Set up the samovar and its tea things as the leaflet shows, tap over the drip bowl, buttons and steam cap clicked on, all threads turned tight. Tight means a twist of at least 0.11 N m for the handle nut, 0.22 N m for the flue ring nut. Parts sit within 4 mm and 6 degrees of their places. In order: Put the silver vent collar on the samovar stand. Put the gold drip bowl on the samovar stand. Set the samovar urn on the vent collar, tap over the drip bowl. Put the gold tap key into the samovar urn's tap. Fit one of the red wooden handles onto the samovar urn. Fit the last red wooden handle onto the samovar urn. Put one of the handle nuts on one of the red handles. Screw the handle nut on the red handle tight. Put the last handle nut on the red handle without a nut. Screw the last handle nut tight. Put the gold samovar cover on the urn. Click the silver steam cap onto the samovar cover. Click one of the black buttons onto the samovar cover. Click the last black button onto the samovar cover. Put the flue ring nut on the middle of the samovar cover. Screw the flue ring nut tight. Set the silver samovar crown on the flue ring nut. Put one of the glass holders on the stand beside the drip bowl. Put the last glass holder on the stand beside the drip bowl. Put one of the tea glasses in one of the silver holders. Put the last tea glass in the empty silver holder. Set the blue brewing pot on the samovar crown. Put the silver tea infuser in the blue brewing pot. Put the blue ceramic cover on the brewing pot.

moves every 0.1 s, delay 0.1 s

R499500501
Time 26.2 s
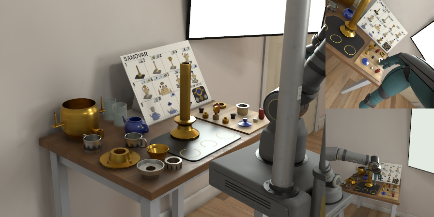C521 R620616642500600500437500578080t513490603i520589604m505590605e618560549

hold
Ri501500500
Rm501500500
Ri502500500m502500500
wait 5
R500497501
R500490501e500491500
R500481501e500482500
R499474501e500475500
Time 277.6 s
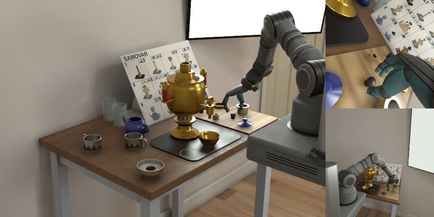C521 R572674706500600500407500536034t512516605i520563605m505563605e596574641

R499507500
hold
R500501499499500500500
Rt500504500i500497500m500497500
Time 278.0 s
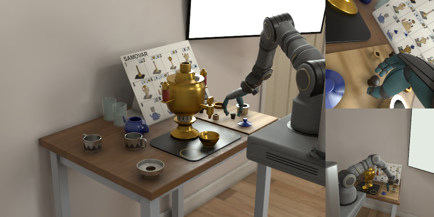C521 R572677706500600500407500536034t512516605i520563605m505563605e596576642

R500500500t500510500i500491500m500491500
Rt500513500i500488500m500488500
Rt500509500
Rt501506498i500497499m500497499
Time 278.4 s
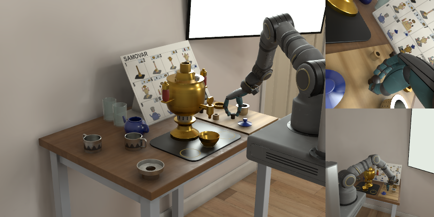C521 R572677706500600500407500536016t512525605i520553606m505554606e596577642

Rt501513495i499495498m500495497
Rt502521492i499492497m500492496
Rt502519493m500491496
Ri499490497m500490496
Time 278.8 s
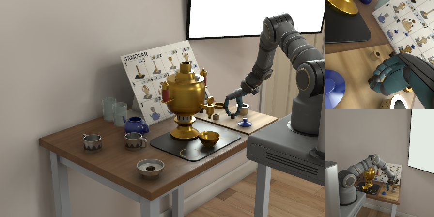C521 R572677706500600500407500536014t513527604i520553605m505554605e596577642

hold
hold
R500485499
R500469497500501500500e496479488
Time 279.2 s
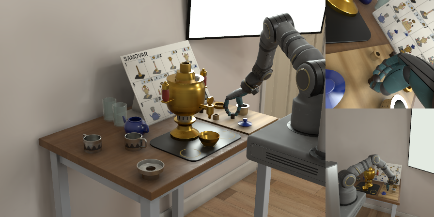C521 R572676706500600500407500536013t513527604i521553605m505554605e596576642

R500453492500502500500
R500446487500503500500
R498443480500503500500
R496444474500503501500
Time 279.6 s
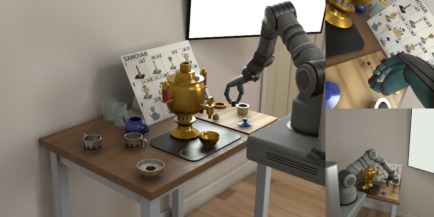C521 R572657702500600500408500539013t513527604i521553605m505554605e596562633

R490446469500504501500
R486449467499504500500
R479452466499503500500
R475454466499503500500
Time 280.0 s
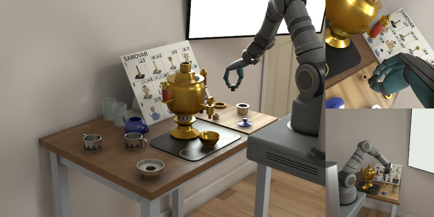C521 R568640691499600501410499543013t513527604i521553605m505554605e597550621

R468457467499503500500
R463460469499504500500
R458463473499504500500
R454467476500504500500
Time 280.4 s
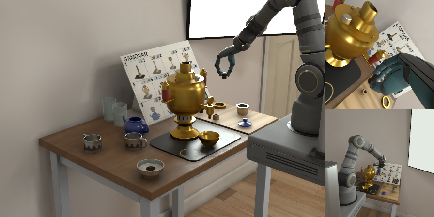C521 R556625679499600500412499547013t513527604i521553605m505554605e601542605

R449471483500503500500
R446478489500503501500
R450490498499504501500
R459500504499504501500
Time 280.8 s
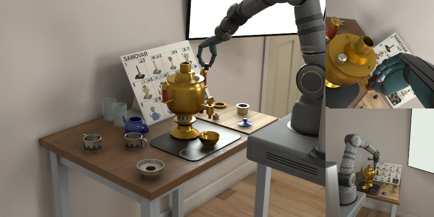C521 R538615673499600500414499551013t513527604i521553605m505554605e600540599

R475504505
hold
hold
hold
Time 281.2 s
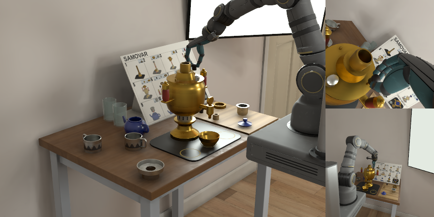C521 R529616674499600499415499553013t513527604i521553605m505554605e594542602

hold
hold
R501500502
hold
hold
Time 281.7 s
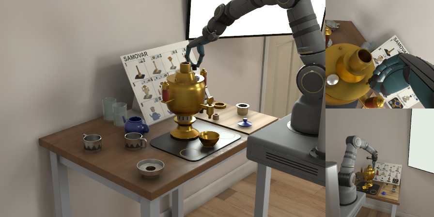C521 R529616674498600499415499553013t513527604i521553605m505554605e594542602

hold
R501502501501500500500
R501504500
R501507500501500500500
R500508500
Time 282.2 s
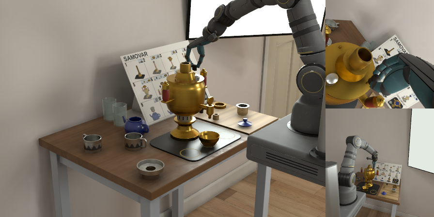C521 R530617674498600500415499553013t513527604i521553605m505554605e594542602

R500510501
R500509501
R500507500
hold
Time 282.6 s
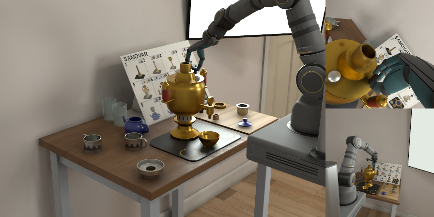C521 R530620674499600501415498553013t513527604i521553605m505554605e594543603

hold
hold
R500503501
R500504501
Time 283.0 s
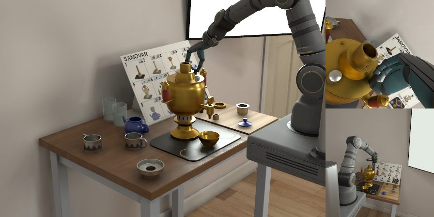C521 R530620674498600501415498553013t513527604i521553605m505554605e594543603

R500505501
R500506501
hold
hold
hold
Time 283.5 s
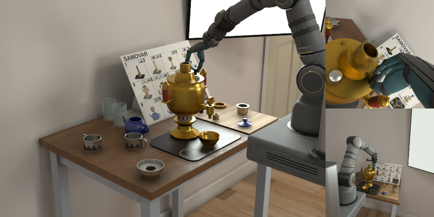C521 R529621674498600501415498553013t513527604i521553605m505554605e594543603

R501503501
R501500501
R500498501t503518494i497490496
R500496501
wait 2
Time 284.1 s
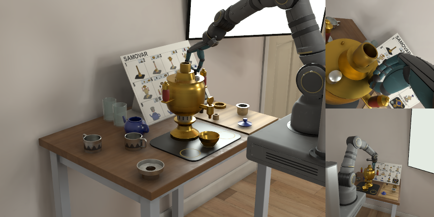C521 R529620674499600501415498553014t513527604i520552605m505553605e594543603

R501498501
hold
hold
R500501501
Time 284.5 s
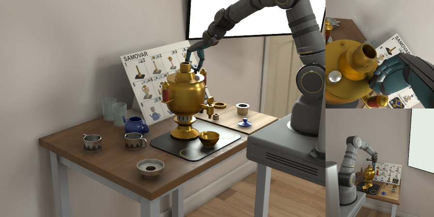C521 R530619674499600501415498553014t513527604i520553605m505553605e594543602

R500502501t501514495i499493498m500493497
R500503501t500505499i500498499m500498499
Rt500499500i500501500m500501500
Rt500499500i500501500m500501500
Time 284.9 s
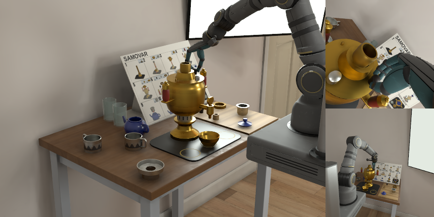C521 R529620674499600501415498553015t513526604i520553605m506554605e594543603

Rt500498500i500502500m500502500
Rt500498500i500502500m500502500
Rt500494500i500506500m500506500
Rt500493500i500507500
Rt500495500i500504500
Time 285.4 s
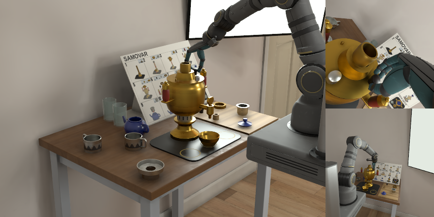C521 R530620674499600501415498553024t513521605i520558605m505558605e594543603

Ri500502500
R501497501
R501486503
R502475508t500498500i500502500m500502500
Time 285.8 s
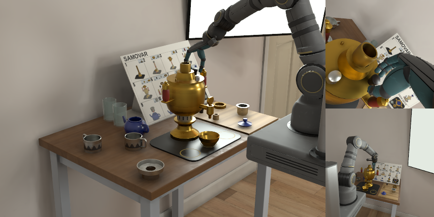C521 R530620675499600501415498553030t513518605i520561605m506561605e594543603

R506477524
R510488542t500498500e486512520
R513503555
R513513558500499499500
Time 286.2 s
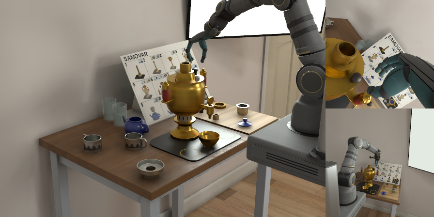C521 R532613685499600500415499553034t513516604i520563605m506563605e593544605

R513522557
R513528554
R512535550
R511541545
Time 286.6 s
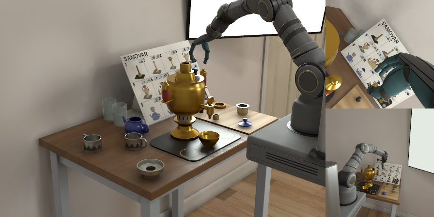C521 R537623707500600500415500552034t513516604i520563605m506563605e586558624

R509548538
R507552531
R505556524501500500500
R504558519
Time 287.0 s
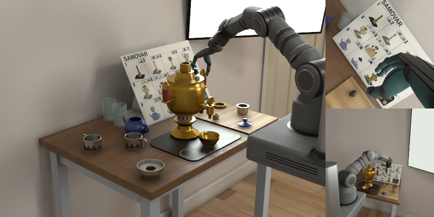C521 R540641720500600500415500552034t513516605i520563605m506563605e586574636

R503560513500499500500
R502560509
R502556505
R501548503
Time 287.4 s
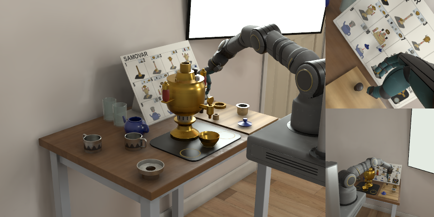C521 R541661723500600500414500551034t513516604i520563605m506563605e586585642

R500531501
hold
hold
hold
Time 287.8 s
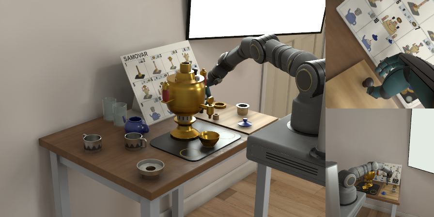C521 R541671724500600500414500551034t513516605i520563605m506563605e587595644

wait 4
R500499499
hold
hold
R500500500
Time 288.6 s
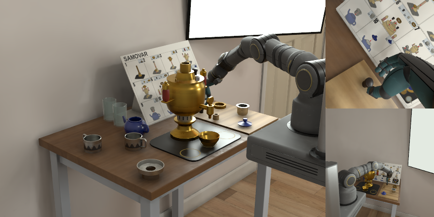C521 R541671724500600500414500551034t513516604i520563605m506563605e587594644

hold
R500504500
R500510499
R500514499
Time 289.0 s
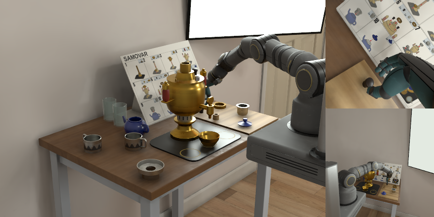C521 R541673724500600500414500551034t513516605i520563605m506563605e587595644

R500514499
R500511500
hold
hold
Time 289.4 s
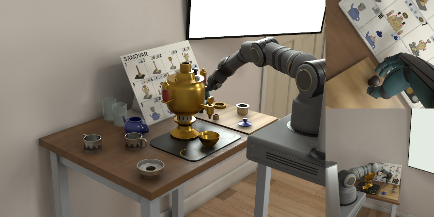C521 R541677723500600500414500551034t513516604i520563605m506563605e587598645

R500500500
Rt500506500i500495500m500494500
Rt500512500i500489500m500489500
Rt500512500i500489500m500488500
Rt500506500i500494500m500495500
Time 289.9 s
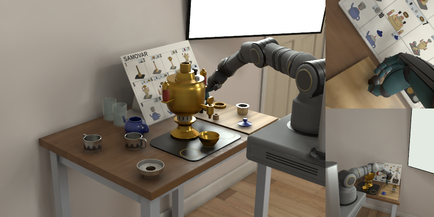C521 R541677723500600500414500551018t513524605i520554605m506555606e587598645

Rt500505498i499499499m500498498
Rt501513495i499497498m499495496
Rt502519492i498493497m499491495
Rt502517494m499491497
